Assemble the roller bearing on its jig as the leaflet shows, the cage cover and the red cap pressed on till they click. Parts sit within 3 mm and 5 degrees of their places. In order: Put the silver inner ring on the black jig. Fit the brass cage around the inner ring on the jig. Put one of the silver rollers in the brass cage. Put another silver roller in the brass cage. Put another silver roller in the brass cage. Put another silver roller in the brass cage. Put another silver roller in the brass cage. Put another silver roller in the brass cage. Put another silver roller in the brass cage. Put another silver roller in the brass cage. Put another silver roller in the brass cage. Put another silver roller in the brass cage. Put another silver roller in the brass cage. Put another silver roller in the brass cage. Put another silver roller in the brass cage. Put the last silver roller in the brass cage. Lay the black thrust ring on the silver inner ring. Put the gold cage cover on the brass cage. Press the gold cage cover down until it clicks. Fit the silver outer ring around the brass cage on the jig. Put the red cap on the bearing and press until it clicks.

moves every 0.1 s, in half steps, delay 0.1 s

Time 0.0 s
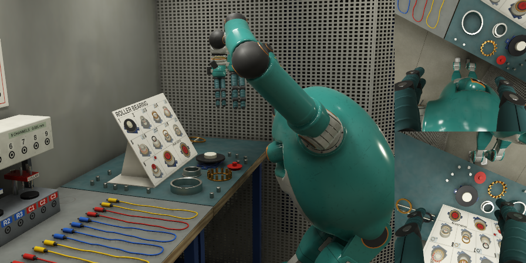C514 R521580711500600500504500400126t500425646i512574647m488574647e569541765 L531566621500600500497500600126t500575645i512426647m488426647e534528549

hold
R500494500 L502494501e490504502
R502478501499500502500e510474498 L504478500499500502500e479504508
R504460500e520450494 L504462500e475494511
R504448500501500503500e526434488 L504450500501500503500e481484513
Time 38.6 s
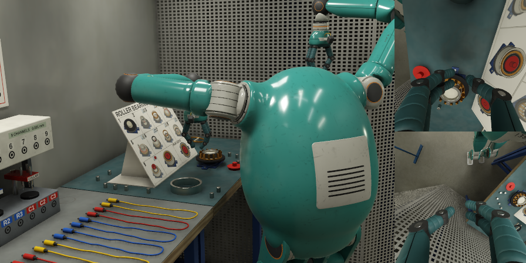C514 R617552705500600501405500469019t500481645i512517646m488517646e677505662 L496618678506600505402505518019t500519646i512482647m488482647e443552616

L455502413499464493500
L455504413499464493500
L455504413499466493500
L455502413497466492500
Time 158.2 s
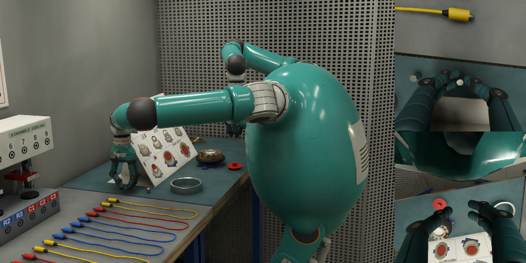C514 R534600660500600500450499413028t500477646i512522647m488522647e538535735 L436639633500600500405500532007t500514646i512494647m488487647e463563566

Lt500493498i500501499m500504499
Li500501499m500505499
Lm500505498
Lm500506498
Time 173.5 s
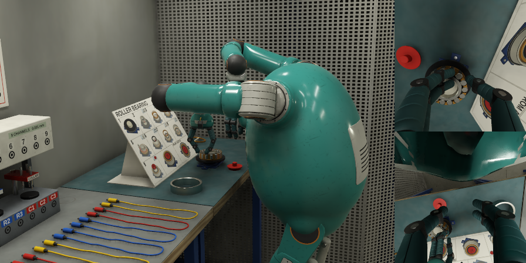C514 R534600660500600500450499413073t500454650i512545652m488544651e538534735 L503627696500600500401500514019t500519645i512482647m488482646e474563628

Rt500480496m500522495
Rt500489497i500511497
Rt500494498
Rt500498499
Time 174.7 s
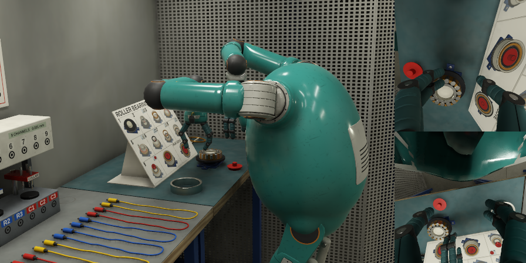C514 R534600660500600500450499413089t500443646i512550647m488548646e538534735 L494619684500600500404500528076t500547646i512454647m488454647e466558612

R490502507t500508500i500488490m500486486 L449486425500518500500i500480499m500481500
R472504518t500509499i500487485m500488487 L450488428500518500500t500511500m500489500
R453508531t500510496i500489489m500489493 L453490434498520499500m500496499
R438512544t500510492i500490494m500490497 L460492444498520499500t500502500
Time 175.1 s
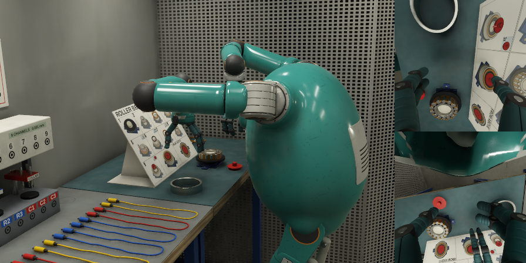C514 R530600663500600499450499413061t500453645i512533634m488531632e540537738 L483616668500600501409500541122t500570646i512431647m488431647e462556594

R437516550t500510488i500491498m500494499 L469498457498514499500
R448518551t500511488i500494500m500496500 L479504470
R462514544t500509492i500496500m500498500 L489504482e500494480
R476512533t500507496 L494502493t500499500
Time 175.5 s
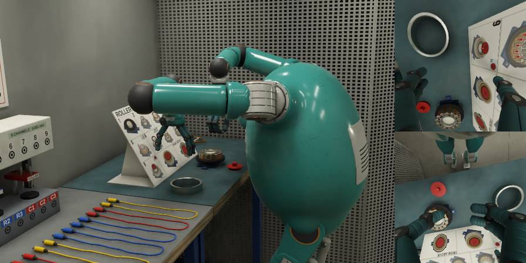C514 R517604673500600499450499413038t500468632i512523631m488523631e544542744 L477616659501600500413501549124t500572646i512431647m488430646e461556586

R486508520t500506499
R494504508t500505500
Rt500504500
R500500500
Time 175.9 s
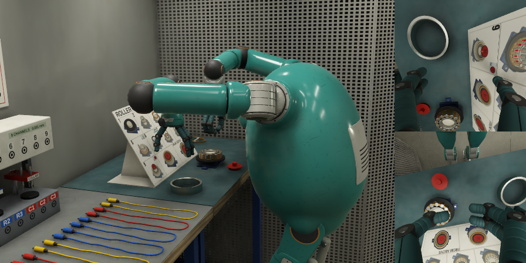C514 R515605677500600499450499413030t500475629i512522631m488522631e545543745 L477616659501600500413501549123t500571646i512431647m488430646e461555586

hold
Re502480496
Re505454489
Re509438485
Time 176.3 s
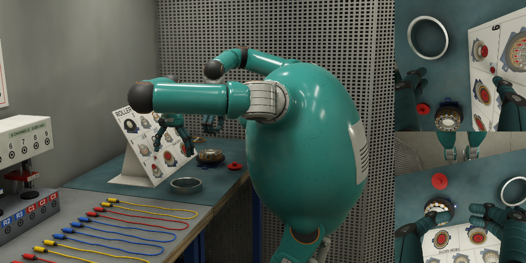C514 R515605677500600499450499413028t500477629i512522631m488522631e546538745 L477616659501600500413501549123t500571646i512431647m488430646e461555586

Re511434481
Re510438478
Re511440476
Re511440472 L500500500
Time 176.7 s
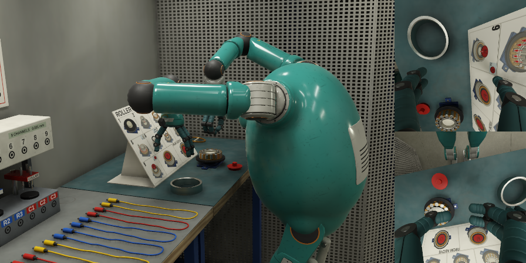C514 R515605677500600499450499413028t500477629i512522631m488522631e548524740 L477616659501600500413501549123t500571646i512431647m488430646e461555586

Re511446472
hold
hold
hold
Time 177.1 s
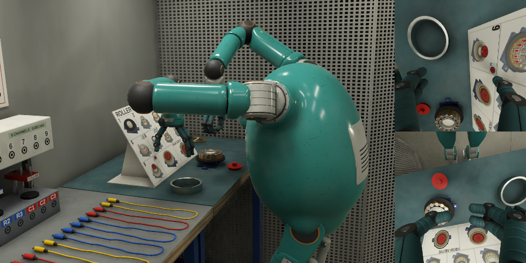C514 R515605676500600499450499413028t500477629i512522631m488522631e550517736 L477616659501600500413501549123t500571646i512431647m488430646e461555586

hold
hold
R496504522502498501500
R492512551502496501500
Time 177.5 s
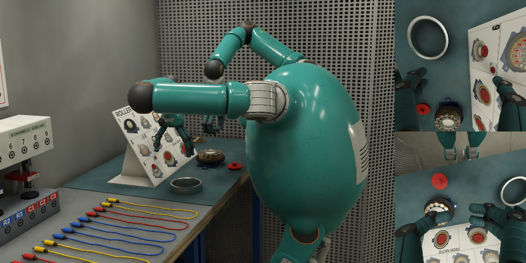C514 R514605678499600500450499413028t500477629i512522631m488522631e550518738 L477616659501600500413501549123t500571646i512431647m488430646e461555586

R488518578500496500500e533518542
R485522594500496500500e542522548
R481522602500496500500e545528550
R482522604502496501500e544526543
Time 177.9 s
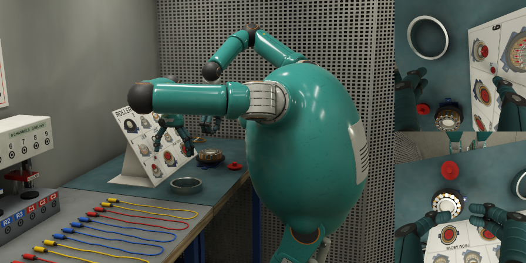C514 R511609695500600499453499412028t500477629i512522631m488522631e559523748 L477616659501600500413501549123t500571646i512431647m488430646e461555586

R482524604503496499500e540528538
R482526604503496499500e532526530
R482524604500496500500
R482524604500496500500
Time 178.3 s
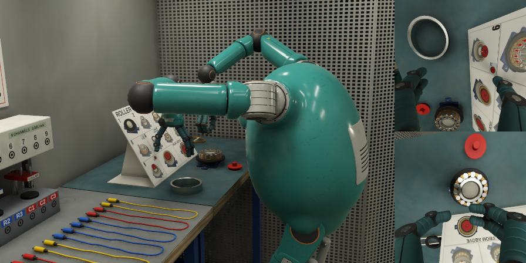C514 R507614718500600500456500410028t500477629i512522631m488522631e567529755 L477616659501600500413501549123t500571646i512431647m488430646e461555586

R482524604502496501500
R482524604502496501500
R482524604502496501500e508522510
R481524603503496499500
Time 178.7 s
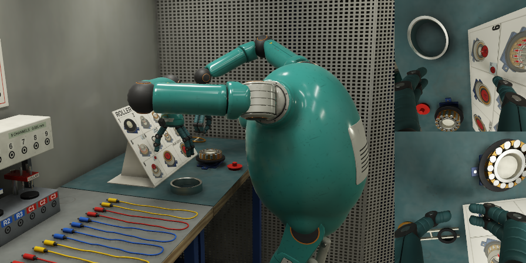C514 R503619741500600499458499409028t500477629i512522631m488522631e571535759 L477616659501600500413501549123t500571646i512431647m488430646e461555586

R474524603503496499500
R468526598502496501500
R449526582502496501500
R432526565502496501500
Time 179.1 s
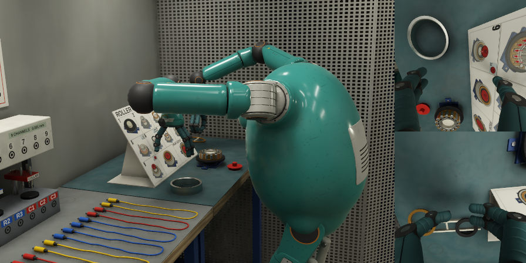C514 R497625762500600500461500408028t500477629i512522631m488522631e565543759 L477616659501600500413501549123t500571646i512431647m488430646e461555586

R423526537502496501500e421544466
R428522517502496501500
R445520505
R464518501
